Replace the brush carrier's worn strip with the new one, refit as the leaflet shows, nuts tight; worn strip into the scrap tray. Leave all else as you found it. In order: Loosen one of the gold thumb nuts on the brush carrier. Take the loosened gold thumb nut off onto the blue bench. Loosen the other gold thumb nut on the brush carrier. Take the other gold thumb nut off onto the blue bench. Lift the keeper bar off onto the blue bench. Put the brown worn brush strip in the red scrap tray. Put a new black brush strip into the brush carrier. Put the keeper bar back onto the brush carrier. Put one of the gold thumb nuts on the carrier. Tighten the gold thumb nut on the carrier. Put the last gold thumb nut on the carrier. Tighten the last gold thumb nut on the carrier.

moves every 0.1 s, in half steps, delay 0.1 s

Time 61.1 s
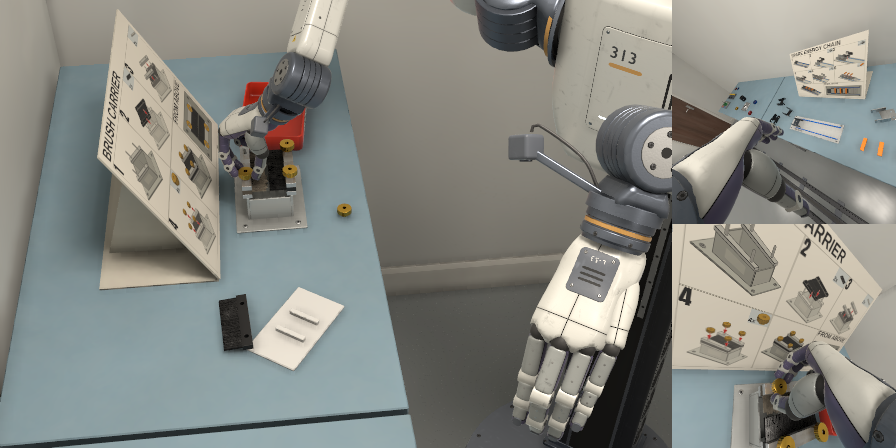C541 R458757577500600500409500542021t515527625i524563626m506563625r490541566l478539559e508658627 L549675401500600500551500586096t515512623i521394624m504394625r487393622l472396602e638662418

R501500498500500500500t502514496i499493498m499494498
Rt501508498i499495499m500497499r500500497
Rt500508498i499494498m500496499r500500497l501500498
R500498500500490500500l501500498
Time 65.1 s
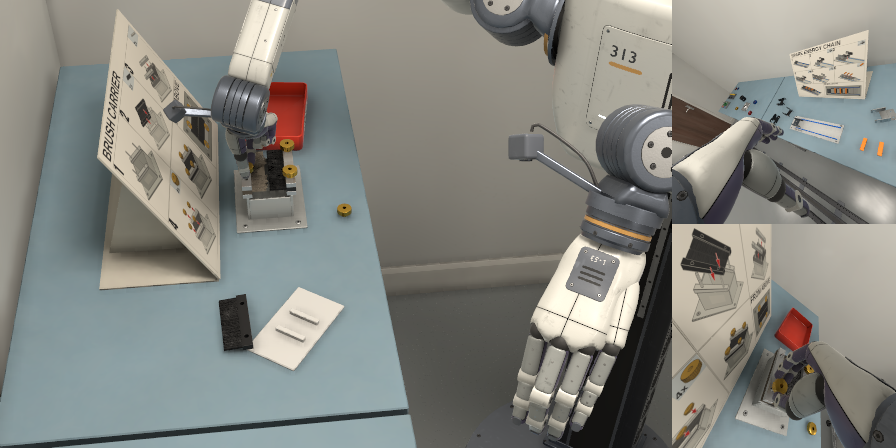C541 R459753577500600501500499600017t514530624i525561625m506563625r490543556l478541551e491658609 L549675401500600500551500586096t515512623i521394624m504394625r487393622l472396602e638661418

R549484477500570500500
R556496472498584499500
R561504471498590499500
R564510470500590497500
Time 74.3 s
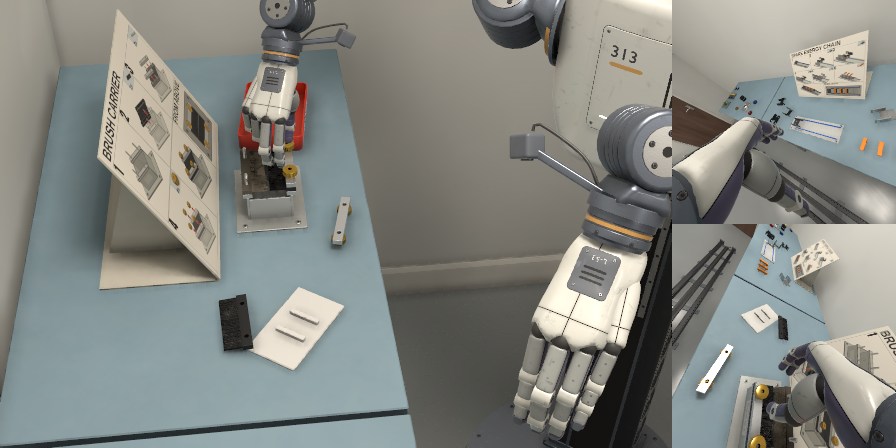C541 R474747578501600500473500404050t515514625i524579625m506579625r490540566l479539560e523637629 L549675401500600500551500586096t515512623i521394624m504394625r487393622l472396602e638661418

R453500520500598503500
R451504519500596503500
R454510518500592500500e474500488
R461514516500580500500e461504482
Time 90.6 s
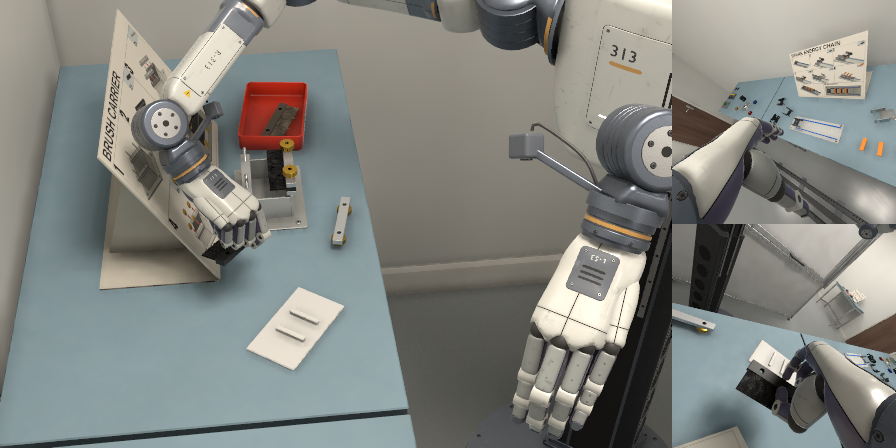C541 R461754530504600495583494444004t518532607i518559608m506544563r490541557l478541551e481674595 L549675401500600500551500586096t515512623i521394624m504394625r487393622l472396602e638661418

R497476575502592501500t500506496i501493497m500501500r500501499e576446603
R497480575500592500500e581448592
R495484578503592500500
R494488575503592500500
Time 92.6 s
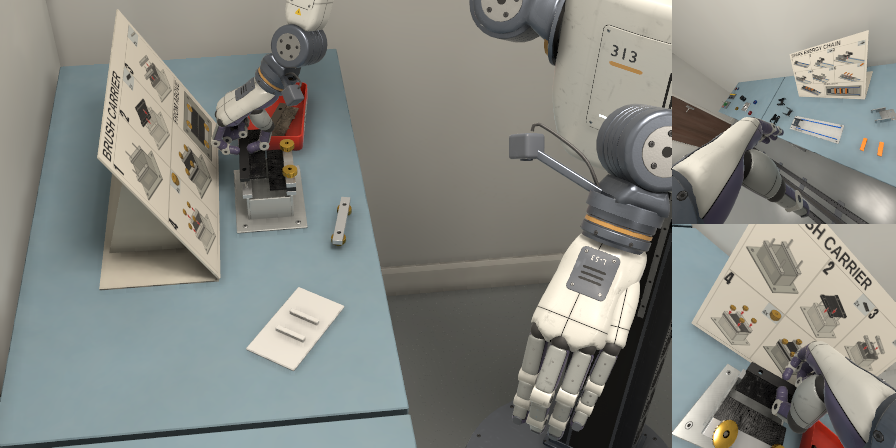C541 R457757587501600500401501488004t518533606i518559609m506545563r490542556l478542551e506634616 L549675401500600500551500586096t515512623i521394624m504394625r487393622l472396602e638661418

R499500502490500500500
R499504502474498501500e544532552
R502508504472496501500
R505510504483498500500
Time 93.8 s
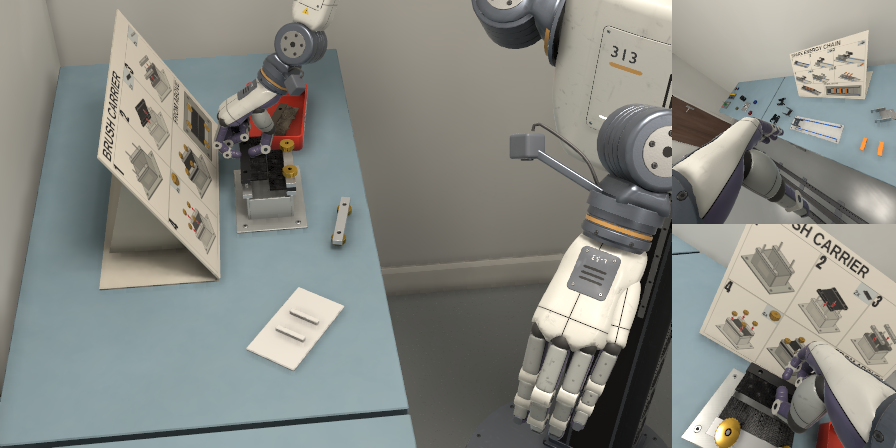C541 R457759587501599485401499487004t518533606i518559609m506545563r490542556l478542551e514642626 L549675401500600500551500586096t515512623i521394624m504394625r487393622l472396602e638662418

R498502499e492498494
R500502500t499505496i502492495r500501500
R499502502
R500502500
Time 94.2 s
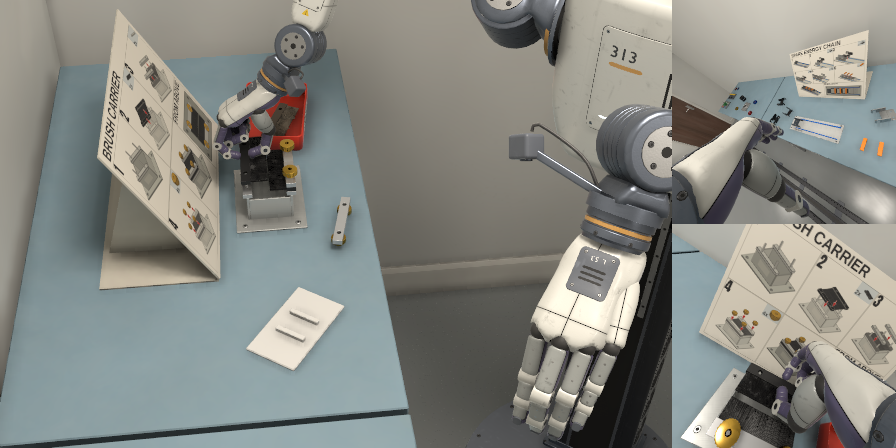C541 R457759587501599485401499487004t518533606i518559609m506545563r490543556l478542551e513642625 L549675401500600500551500586096t515512623i521394624m504394625r487393622l472396602e638661418

hold
hold
hold
R500502500498500499500
R500508500496500499500
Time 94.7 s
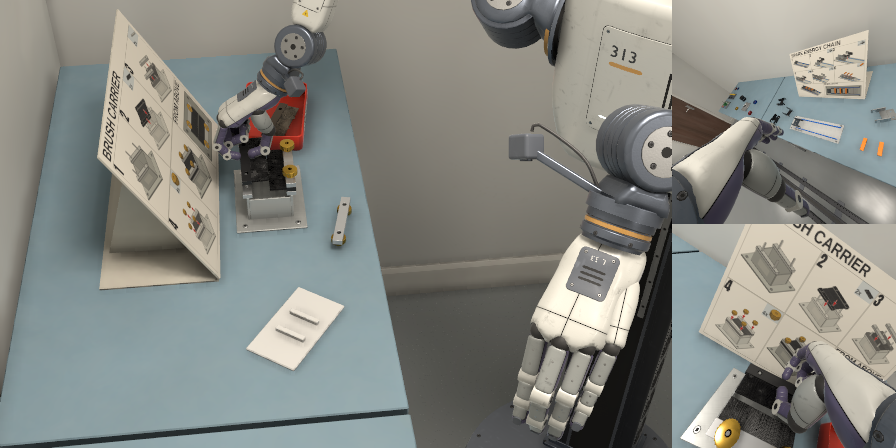C541 R457760587501599485401499487004t518533606i519559609m506545563r490543556l478542551e513642625 L549675401500600500551500586096t515512623i521394624m504394625r487393622l472396602e638661418

R499510502
R499512502
R500512500
R500512500
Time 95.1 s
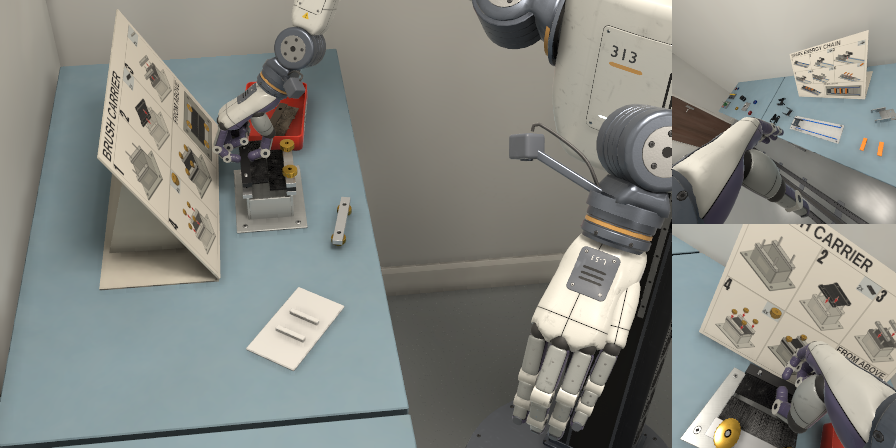C541 R457761587501598483401499487004t518533606i519559609m506545563r490543556l478542551e513645627 L549675401500600500551500586096t515512623i521394624m504394625r487393622l472396602e638661418

R500512500
R500512500
R500510500
R500510500
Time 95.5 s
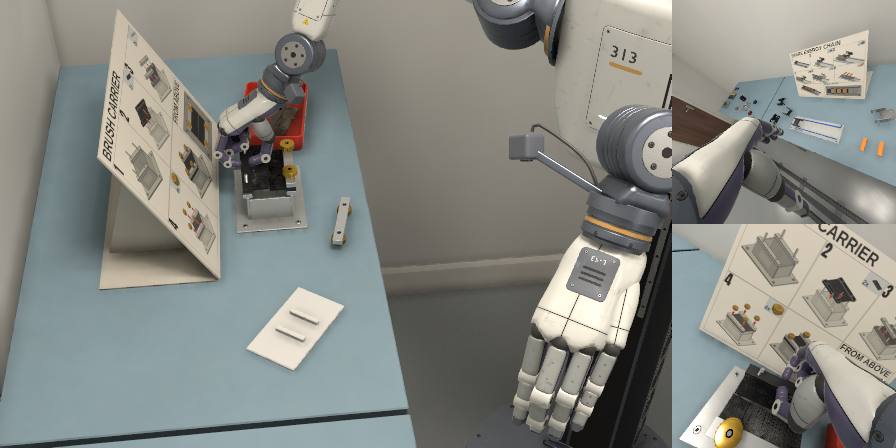C541 R457764587501598483401499487004t518533606i519559609m506545563r490543556l478542551e513647627 L549675401500600500551500586096t515512623i521394624m504394625r487393622l472396602e638661418

R500508500t499503498i500496498
Rt500499500i500499500
R500502500t500498500i500502500
Rt500495502i500505500
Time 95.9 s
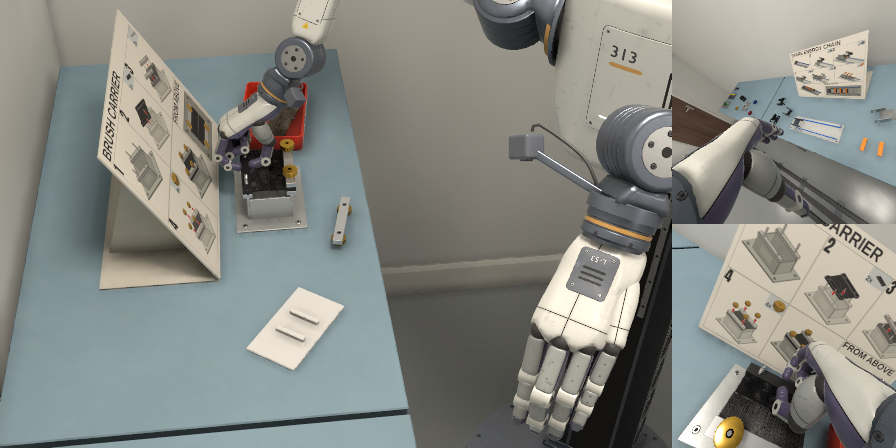C541 R457766587501598483401499487004t518533606i518559609m506545563r490543556l478542551e512649627 L549675401500600500551500586096t515512623i521394624m504394625r487393622l472396602e638661418

Rt500493500i499510500m500499503r500499502l500499501
Ri499508499m500499507r500500504l501497503
Rt500497499i499504499m500498507r500499504l500499504
Rm500499507r500497504l500499503
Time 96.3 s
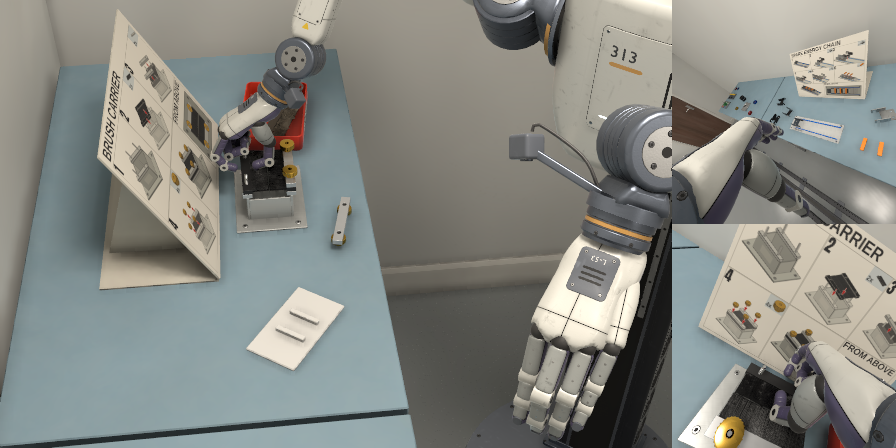C541 R457766587501598483401499487013t518527607i518566609m506545564r490542557l478541551e512649627 L549675401500600500551500586096t515512623i521394624m504394625r487393622l472396602e638661418

R500494500m500500505r500498504l500501504
R500486500r500499505l501499504
R500476500l501499504
R500468500500498500500t499500500m500500501r500500502
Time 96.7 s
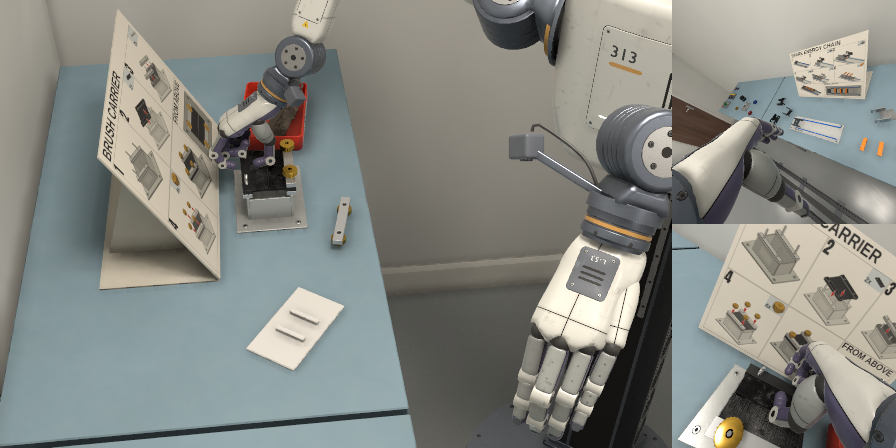C541 R457765587501598483401499487016t518525606i517568608m506543573r490540563l478540556e512648627 L549675401500600500551500586096t515512623i521394624m504394625r487393622l472396602e638661418

R508456496500484500500r500500501
R520446490500462500500
R529448484502438501500
R540462482504418501500
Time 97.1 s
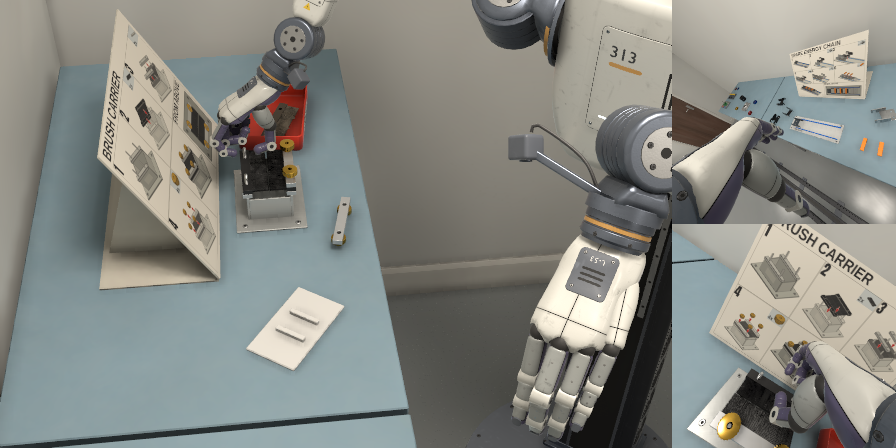C541 R459756586503599483403499475016t517525606i517568608m506544574r490540566l479539559e519642629 L549675401500600500551500586096t515512623i521394624m504394625r487393622l472396602e638661418

R545476479506408502500
R545484479505406504500e550572537
R545490476502404504500e527570525
R548494476502402504500e502558511
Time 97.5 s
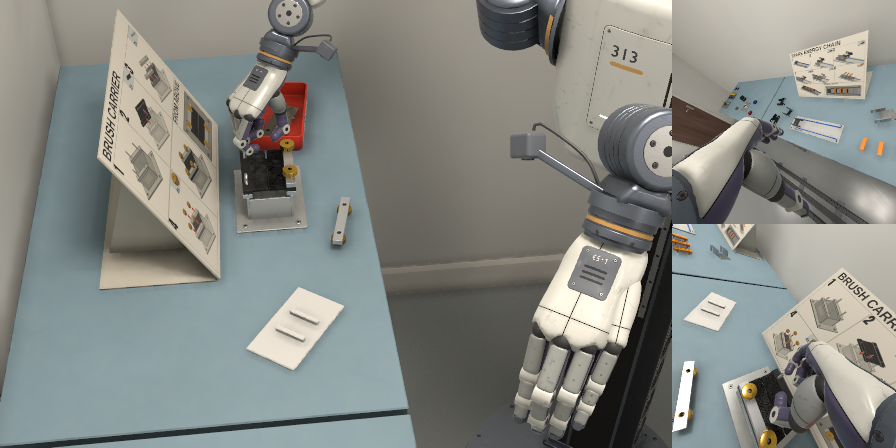C541 R468750582509599491436499423016t517525606i517568608m506544574r490540566l479539559e532652638 L549675401500600500551500586096t515512623i521394624m504394625r487393622l472396602e638661418

R549498474502402504500e478542499
R549500474501402506500e464530491
R549504474499402504500e453522486
R548508476499404504500e450516483
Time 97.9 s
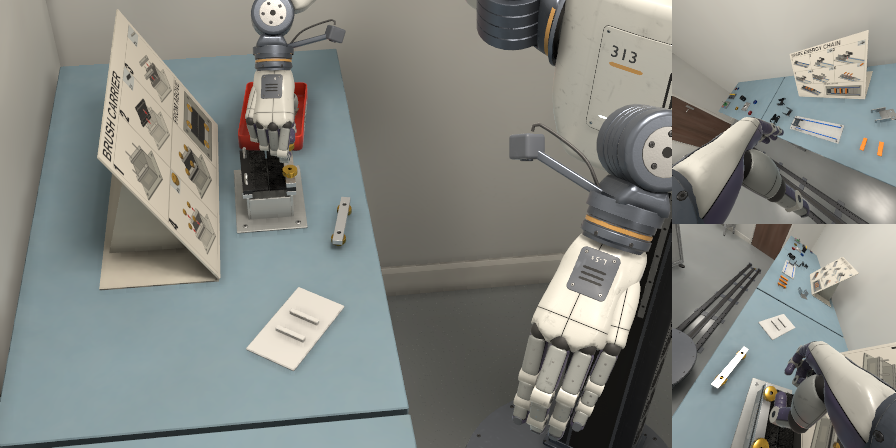C541 R478749577508600500500500400016t517525606i517568608m506544574r490540566l479539559e530661638 L549675401500600500551500586096t515512623i521394624m504394625r487393622l472396602e638662418

R548514476499404504500e445512477
R548518476498404503500e441512472
R549522477496406502500e439514468
R547528477496408502500e439506468
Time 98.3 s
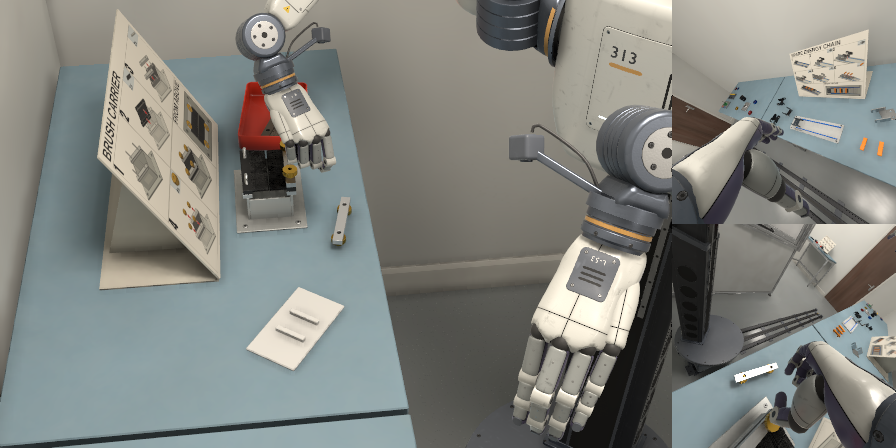C541 R487751573504600503557500418016t517525606i517568608m506544574r490540566l479539559e520664634 L549676401500600500551500586096t515512623i521394624m504394625r487393622l472396602e637662418

R543540479496414502500e436508463
R537550483496426502500
R526550489497450500500
R514544495498472499500
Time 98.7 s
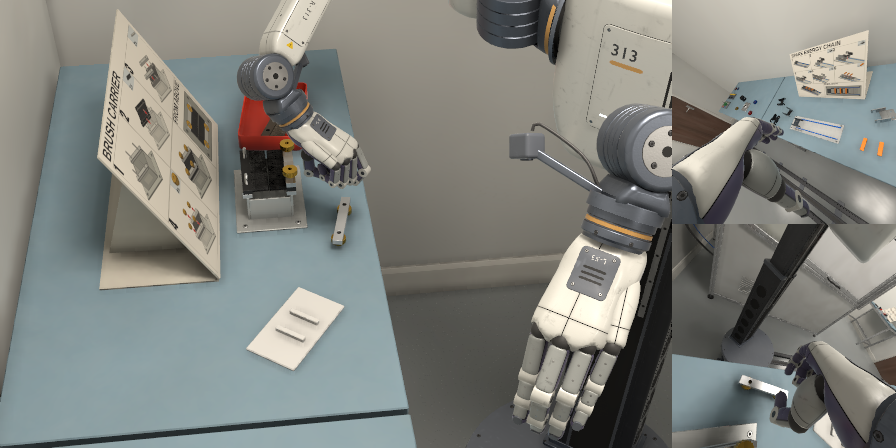C541 R497759569500600501597500474016t517525606i517568608m506544574r490540566l479539559e507665627 L549675401500600500551500586096t515512623i521394624m504394625r487393622l472396602e638661417

R504526498500490500500
hold
R502502501
hold
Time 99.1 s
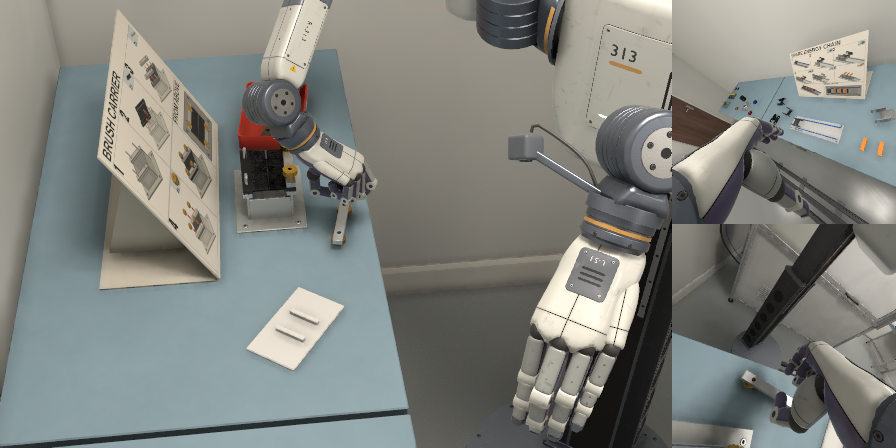C541 R498765568500600500599500487016t517525606i517568608m506544574r490540566l479539559e502666622 L549675401500600500551500586096t515512623i521394624m504394625r487393622l472396602e638661417

R500500500
Rt500499502i499502503m500500501
Rt501492511i500511513m499502516
Rt501478517i502525517m498519539
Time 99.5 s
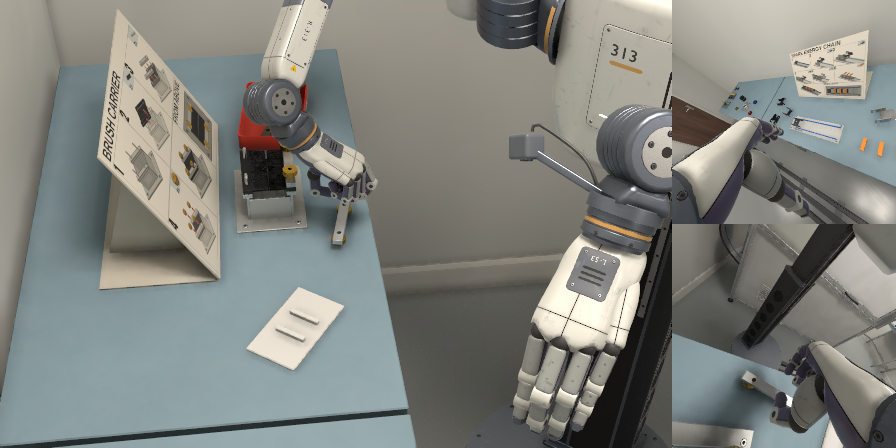C541 R499766568500600500599500486017t517525607i517570610m506543575r490540566l479539559e502666622 L549675401500600500551500586096t515512623i521394624m504394625r487393622l472396602e638661417

Rt500468514i503532512m499549547
Rt499472506i505522504m501558533
Rt498484500i505510500m502545512
Rt498493499i504504499m501522501
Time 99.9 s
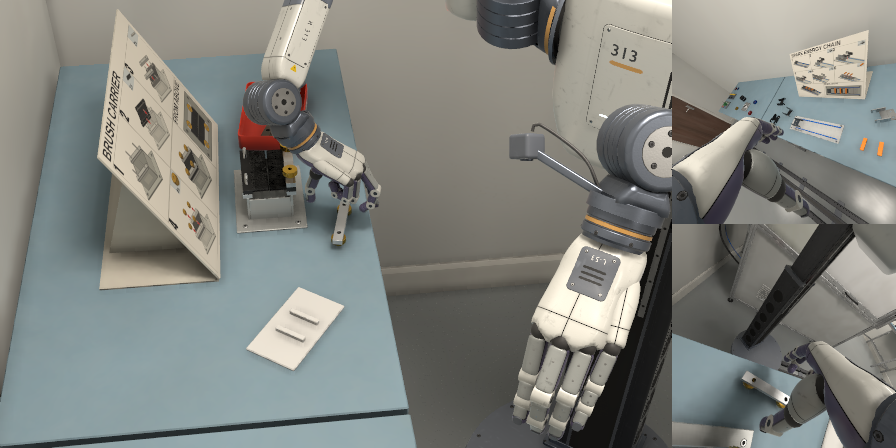C541 R499766568500600500599500486083t517495624i520601625m505585624r490540566l479539559e502666622 L549675401500600500551500586096t515512623i521394624m504394625r487393622l472396602e638661417

hold
Rt499498500
hold
hold
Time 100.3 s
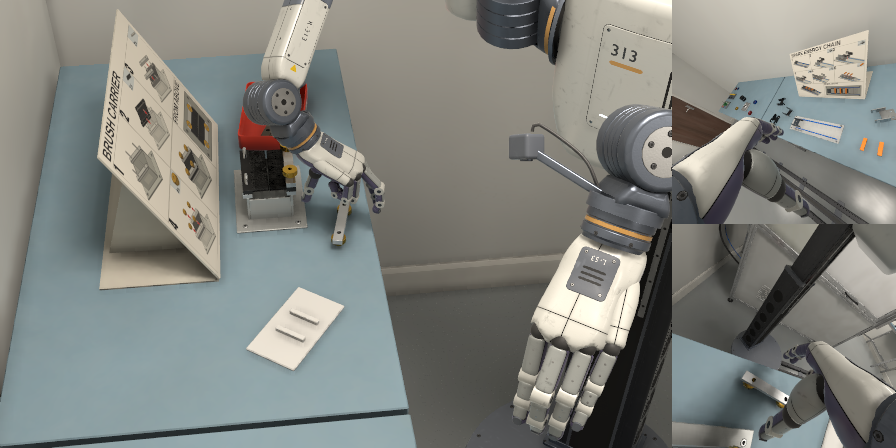C541 R499766568500600500599500486096t515488623i523605624m506606625r490540566l479539559e502666622 L549675401500600500551500586096t515512623i521394624m504394625r487393622l472396602e638661417

Rt500501500i500499500m500499500
R500506500t500513501i500484501m500488500
R500510500t500514501i500484501
R500516500t500514501i500486501m500488500
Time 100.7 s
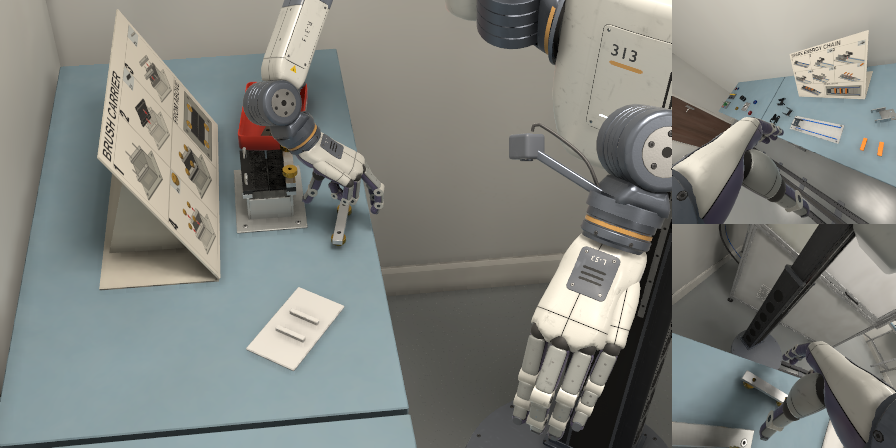C541 R499766568500600500599500486090t515493623i523596625m506600625r490540566l479539559e502666622 L549675401500600500551500586096t515512623i521394624m504394625r487393622l472396602e638661417

R500518500500498500500i500487500m500488500
R498520499i500487500m500488500
R500520500t500502498i500489500m500488500
R500518500t500509499i500488500m500488500e494506495
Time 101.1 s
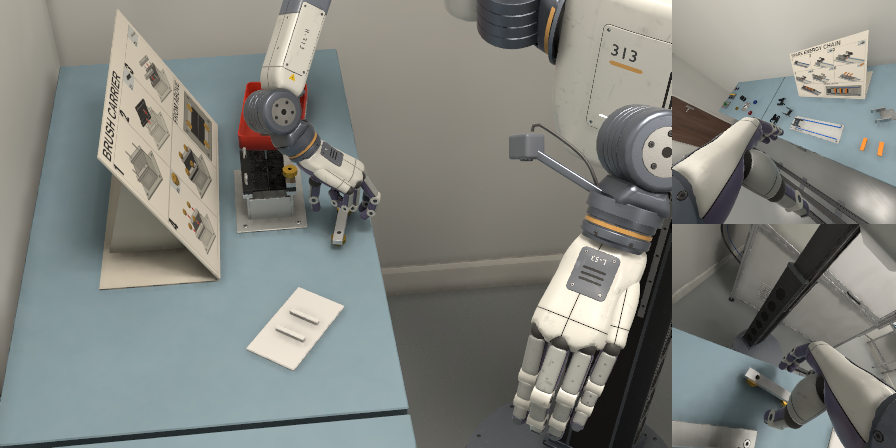C541 R498770568500600500599500487063t515504625i523579625m506585625r490540566l479539559e499667620 L549675401500600500551500586096t515512623i521394624m504394625r487393622l472396602e638661417

R500516500t500512500i500495500m500488500e493508492
R500514500t500512500i500495500m500489500e495506496
R500512500t500511500i500491500m500491500
R500508500t500511500i500488500m500488500
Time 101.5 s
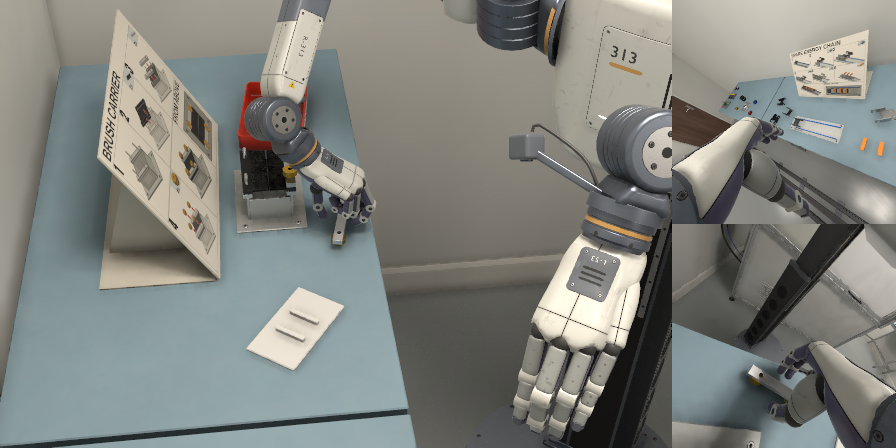C541 R499773568500600500599500487040t515516624i523571625m506571625r490540566l479539559e498668619 L549675401500600500551500586096t515512623i521394624m504394625r487393622l472396602e638662418

R500506500t500511500i500488500m500488500
Rt500511500i500494500m500495500
Rt500511500i500496500m500496500
Rt500501499i500497499m500498499
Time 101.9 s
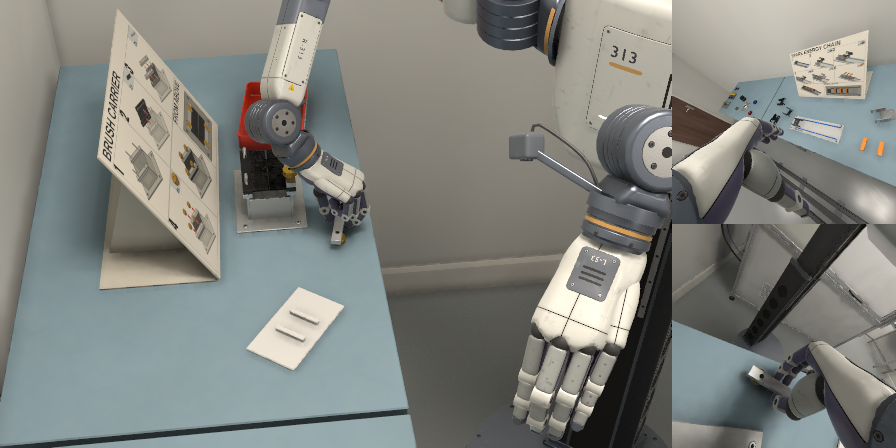C541 R498774568500600500599500487015t515529624i524559626m506560625r490540566l479539559e497669618 L549675401500600500551500586096t515512623i521394624m504394625r487393622l472396602e638661418

Rt501504498i499494498m500495498r500500499l500500499
R500498500t501509496i499492497m500493497r500500497l500500497
R500494500t502513496l501500497
R500488500t501513496i499493498m500494498r500500497
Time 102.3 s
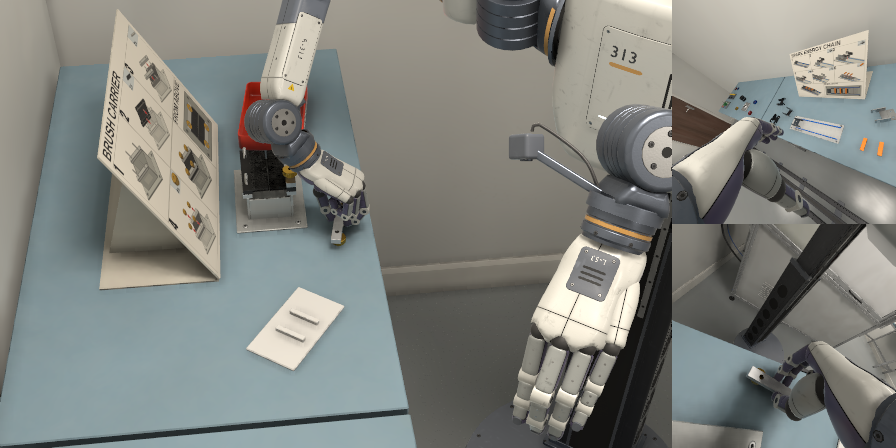C541 R498774568500600500599500487012t515530624i524557625m506557625r490540565l479539558e497669618 L549675401500600500551500586096t515512623i521394624m504394625r487393622l472396602e638661418

R500478500r500500497l501501497
R499466502t501512497
R492444504500498500500r500500497
R478424509500496500500r500500497l500500498
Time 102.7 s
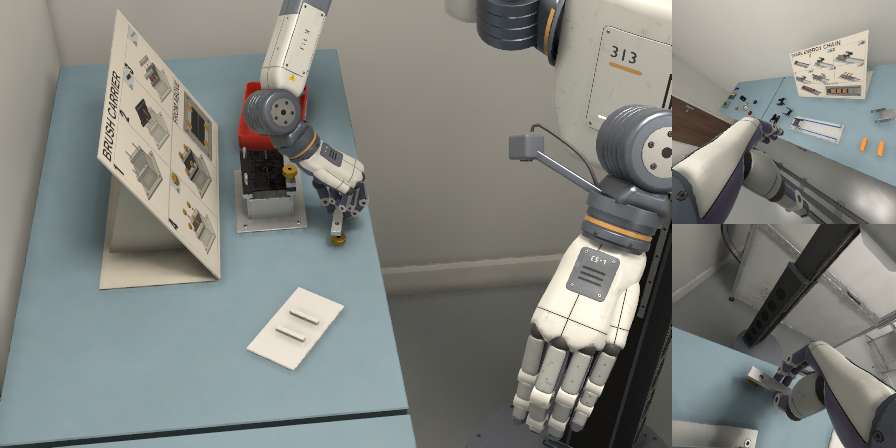C541 R498770568500600500599500487011t515530623i524556625m506557625r490540561l479540555e500668620 L549675401500600500551500586096t515512623i521394624m504394625r487393622l472396602e638661418

R452416522500492500500e533494527
R428422534500488500500e521498518
R408440541500484500500r499501498l500501499e500502500
R394458546501482498500e477500481
